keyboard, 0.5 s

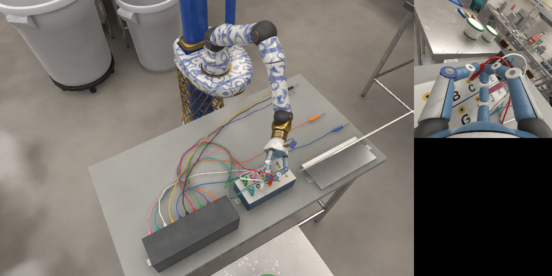R 199 994 496, -28 22 -93, -96 -6 27, 5, tips 0 -15 146, 8 5 144, -4 5 143. Base. Camera 2007, -3 83 56, 100 4 0

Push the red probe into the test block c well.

> f13 i1 x5 thumb 0 -28 21 index 13 20 15 middle -9 21 16
